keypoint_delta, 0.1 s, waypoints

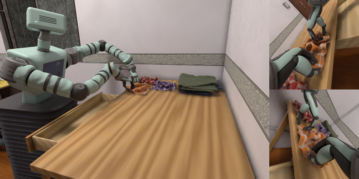R -51 368 1106, 12 99 4, 94 -12 33, 6, tips 13 33 102, 17 50 104, 3 52 104. L -14 366 1224, 3 100 -6, -46 7 88, 20, tips 13 -25 104, 18 -56 105, 3 -57 105. Base. Camera 1160, -1 31 95, 100 4 0

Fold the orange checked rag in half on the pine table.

R500502501489501494511498502t499490502i501506501m500504501 L501502500507498484489501519t502482494i500512497m500508498 B501499500
